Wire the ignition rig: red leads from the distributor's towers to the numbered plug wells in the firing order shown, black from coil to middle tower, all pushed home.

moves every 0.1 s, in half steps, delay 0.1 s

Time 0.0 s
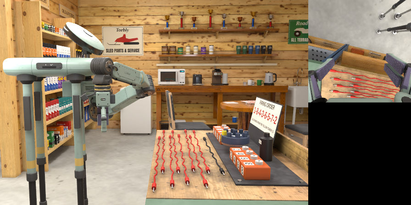C507 R450560538500600500481500598120e489523617

hold
B500498498
B499492492
B498483485
B497474477
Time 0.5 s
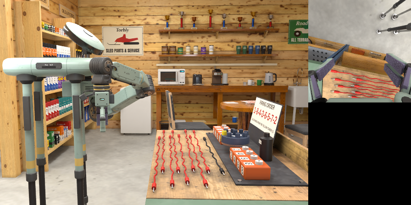C507 R449560536500600500482500598120e488523615

B497468471
B496463466
B496461464
B496461464
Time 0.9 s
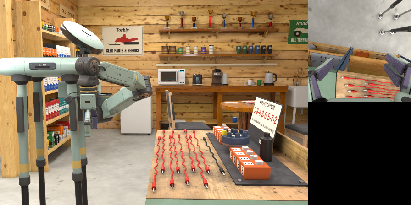C507 R439560516500600500490500600120e486523593

B496462465
B496466469
B497471473
B498479480
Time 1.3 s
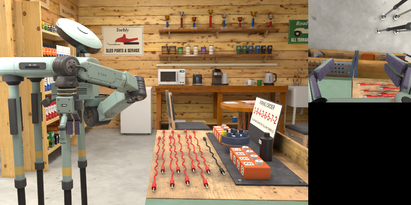C507 R426560494500600500500500600120e480523566

B499487488
hold
hold
hold
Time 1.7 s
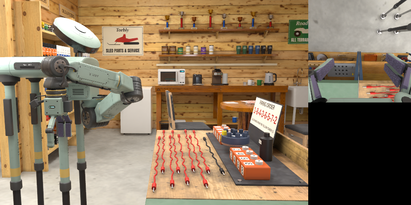C507 R422560488500600500503500600120e477523556

hold
hold
hold
hold
E512498
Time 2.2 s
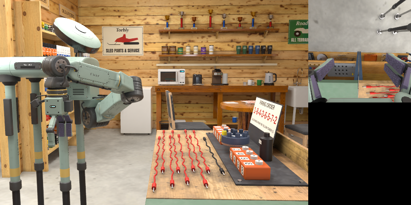C507 R422560488500600500503500600120e477523556

E539495
E570490
E591488
E591487
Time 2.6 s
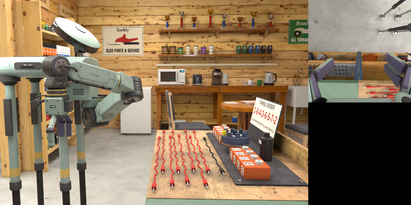C507 R422560488500600500503500600120e477523556

E568491
hold
hold
hold
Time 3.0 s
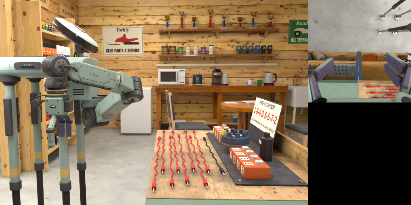C507 R422560488500600500503500600120e477523556

hold
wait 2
R522500511500492500460
R549500525500484502460
R579500542500472502460
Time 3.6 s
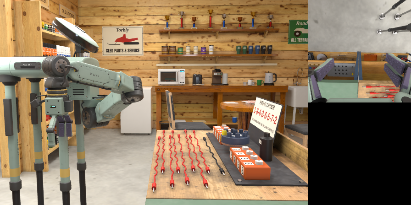C507 R423560489500600500501500600120e478523557

R600500557500462502460
R614500569500454502460
R620500575500448502460
R620500579502446500460
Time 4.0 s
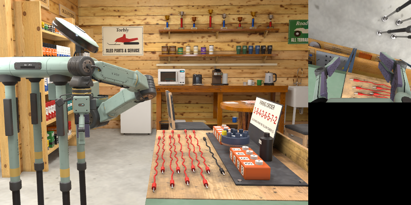C507 R442560500499600499477501597094e492522573

R618498583502446500460
R615500585504448498460
R613500589506448496460
R613500595508448494467
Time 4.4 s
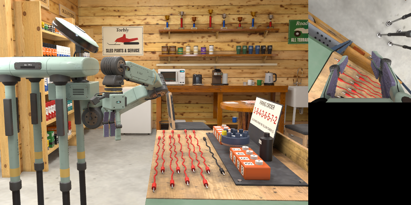C507 R466560516499600499442500582057e504522596

R605500597508452492500
R601500601510454492500
R597500607512452494500
R593498609512450496500
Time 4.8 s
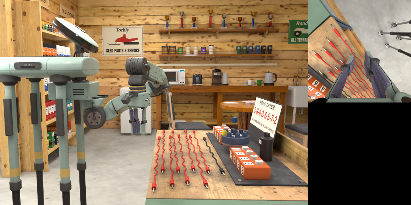C507 R489560536503600504418501557024e507520620

R589498611510446496500
R585500616508440498500
R582500620504436498500
R571500616500434500500
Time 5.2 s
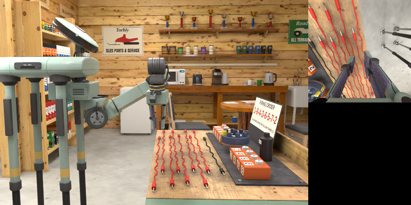C507 R507560560502599511402500521024e504520641

R567500618496432498500
R564500620492432498500
R560502620490434496500
R560504624490436494500
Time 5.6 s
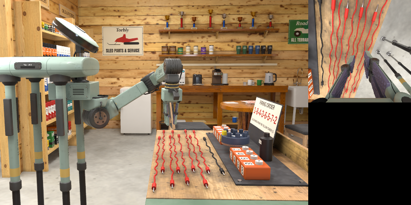C507 R521560584498600508403500474024e495521662

R560506624490446494500
R564510628492458494500
R564514624496474496500
R566520628500490498500
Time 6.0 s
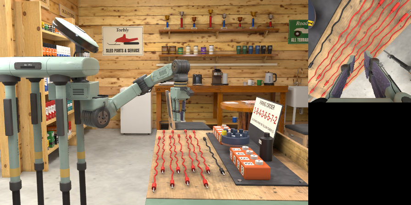C507 R533561609499600499421499439024e484525680

R566524624504506502500
R568532624508522504500e494522516
R570536620512536506500e498502502
R567542618516548508500e508502494
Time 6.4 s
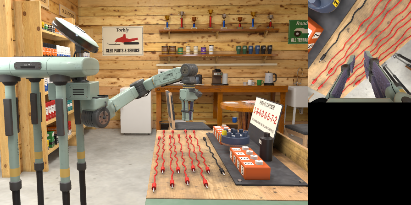C507 R547566635499600500420499439024e479531687

R569548618520558507500
R569556608522562505500
R569560600522562503500
R565560586520554501500
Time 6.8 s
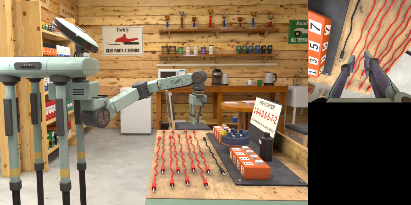C507 R559574657495599511406499467024e482534686

R554554570518544499500
R541542549512530500500
R529528529506516500500
R516516512504508498500
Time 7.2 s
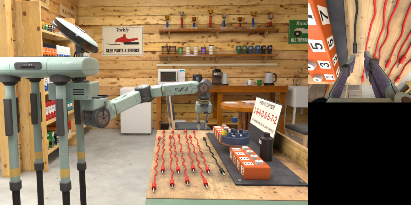C507 R571587675500597525400499501024e485539685

R506506502502504498500
hold
hold
R506530484500498500500
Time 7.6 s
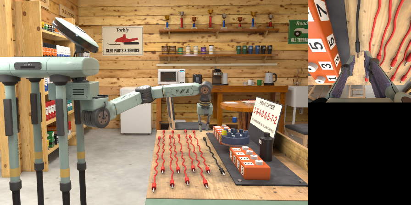C507 R573589677501597526400500505024e486540685

R511558474
R509566476
R504546492
R500526498
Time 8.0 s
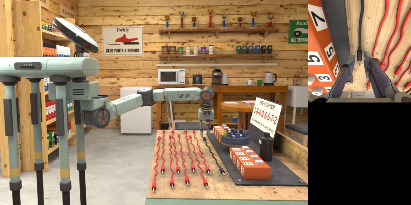C507 R575598673501597526400500504024e488544684

R500516500
R500508500
hold
hold
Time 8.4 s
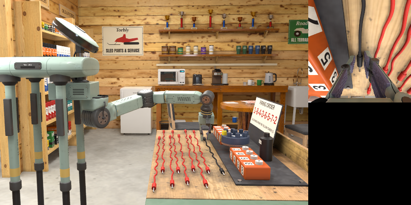C507 R575602673501597526400500504024e488546685

R500500500500500500476
hold
hold
hold
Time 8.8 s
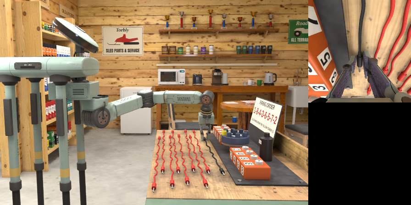C507 R575602673501597526400500504016e488546685

hold
hold
hold
hold
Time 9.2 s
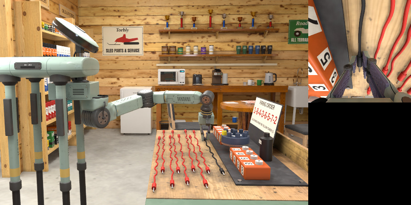C507 R575602673501597526400500504015e488546685

R500496500
R500472500
R500444498496498500500
R500420490478494499500
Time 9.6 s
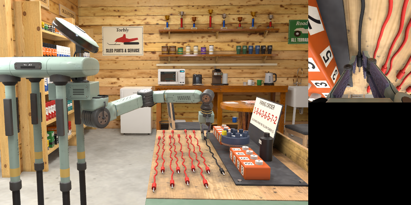C507 R575600673501597526400500504015e488545684

R499408482458486499500
R497408476446476500500
R497412468446468496500
R497416458458454493500
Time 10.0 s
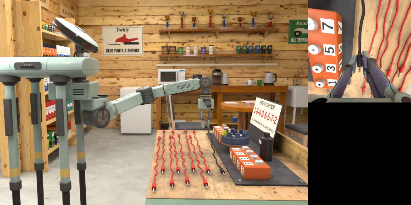C507 R575582670500600502400500494015e488541684

R497426452472442493500
R499444450480436495500
R499456452482436493500
R499468456480438487500
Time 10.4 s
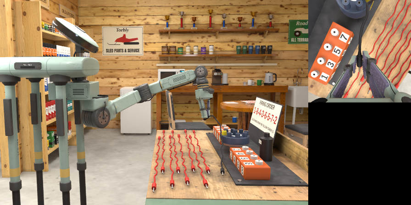C507 R574566659511597479412500452015e484538686

R501474458475440481500
R505478460471444473500
R509480462471450465500e437532550
R511482464471456457500
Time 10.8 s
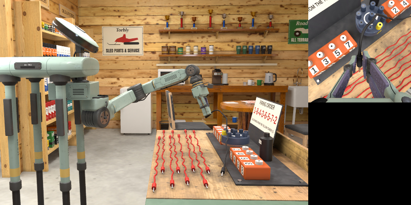C507 R575561651536589473439501421015e475538693

R513484466471462453500
R515488466470466447500
R517488463472472443500
R521492461476480441500
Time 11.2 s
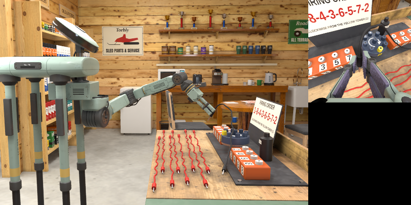C507 R577558644570565472462500407015e462546702

R527494457478490441500e484596514
R535500451478504445500
R540504447481518451500
R539510451487528468500
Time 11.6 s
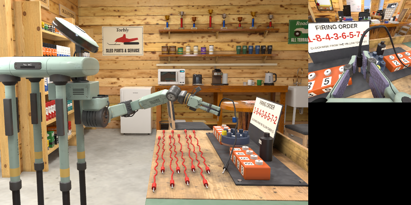C507 R583556634590528467466499406015e458564705

R533510459496532484500e516484496
R525506471500528496500e516444498
R519502481500522502500
R518502483502522504500
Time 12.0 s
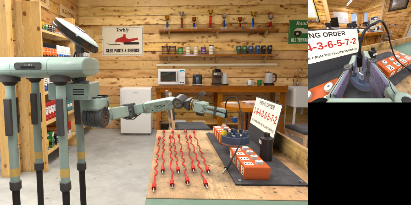C507 R590558626584518448448500415015e462567704

R518506483504522504500
R525504471506530508500
R533506459508536510500
R533506455506528506500
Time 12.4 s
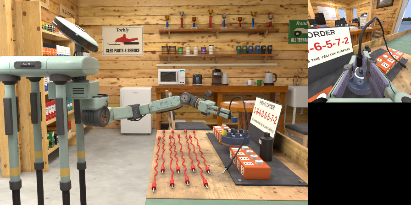C507 R594559622572523434433500426015e469569700

R531504461
R519500477502502500500
hold
hold
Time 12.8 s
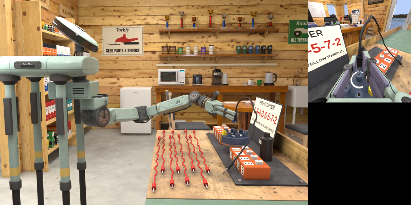C507 R599560615565526429426500433015e480571693

hold
R500508500
R500518500
R500524500
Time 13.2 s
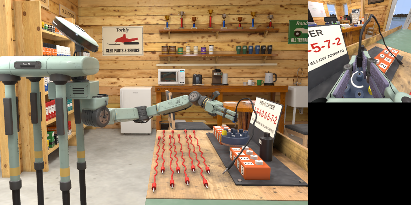C507 R599561615565526429426500433015e480571693

R500522500
R500514500
hold
hold
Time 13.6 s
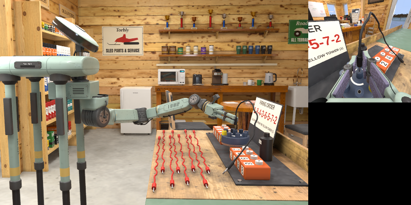C507 R599564615565526429426500433015e480574693

R500500500
R500504500
R500518500
R500532500
R500538500
R502548500
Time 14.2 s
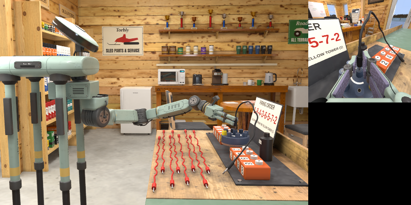C507 R599566615565525429426500433015e479576693

R502546500
R504556498
R504560496
hold
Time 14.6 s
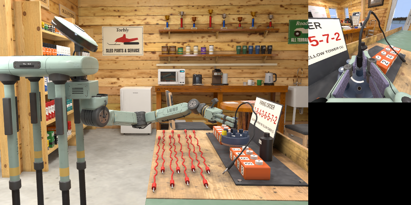C507 R599568615566522428427501432015e478580692

R502526498
R502514498
R502504498
R500494498
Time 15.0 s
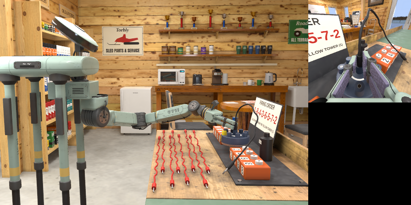C507 R599571615566523428426501432015e478581692

R500492500
hold
hold
R500498500
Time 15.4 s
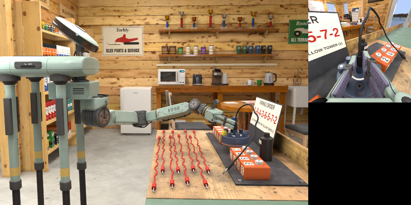C507 R599571615565527429426500433015e479578693

hold
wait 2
R498498500500500500510
R498498500500500500509
hold
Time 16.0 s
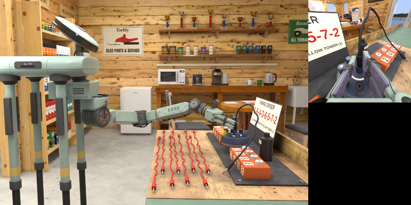C507 R599571615565527429426500433018e479577693

R500504500
R494500508
R477488527
R455476551498502498500
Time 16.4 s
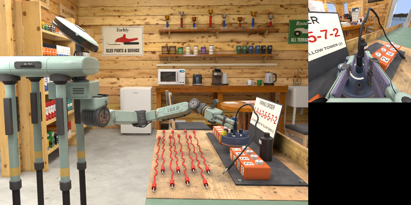C507 R599571616565527429426500433024e478577693

R434464572498510498500
R420460568496520498500
R415454528494530498500
R427460470488532494500
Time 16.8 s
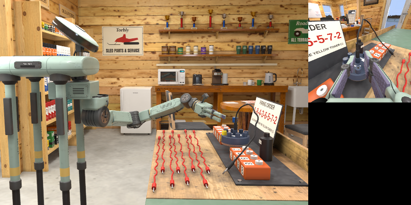C507 R587564628561525425422500437024e468580699

R451476411482524491500
R470490379476508487500
R486498380474486485500
R493498408476474485500
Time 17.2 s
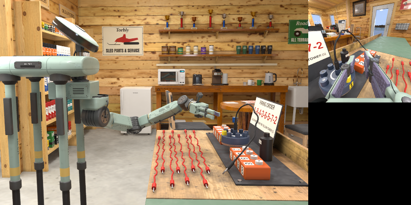C507 R575558611551510415414499449024e468589696

R496498432482472487500
R497494450488480488500e493422530
R493492456492486490500e501356536
R497500476494488496500e503314528
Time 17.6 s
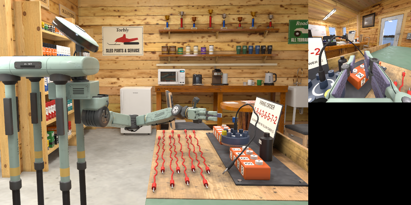C507 R575558598565494424424499435024e466585698

R498504484494488498500e510314502
R502504490496484496500e513332482
R502500486496484496500e521376469
R502500484498484496500e523410465
